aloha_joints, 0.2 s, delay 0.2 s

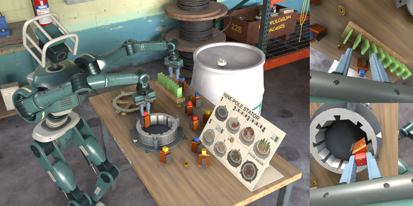R joints 117 -20 -120 53 -45 78 -87, 461 151 172, 0 1 -100, -52 -85 0, 22. L joints 109 84 -99 80 88 -100 -103, 395 583 167, 1 3 -100, -99 15 -1, 39. Torso joints 380. Base. Camera 1310 -1026 1130, -47 71 -53, 85 53 -5
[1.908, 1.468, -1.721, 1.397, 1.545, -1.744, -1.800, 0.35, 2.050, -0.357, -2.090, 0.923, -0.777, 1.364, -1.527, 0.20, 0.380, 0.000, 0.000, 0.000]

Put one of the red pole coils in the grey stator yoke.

[1.823, 1.401, -1.757, 0.954, 1.523, -1.605, -2.200, 0.35, 1.994, -0.334, -2.035, 0.943, -0.871, 1.362, -1.490, 0.00, 0.380, 0.000, 0.000, 0.000]
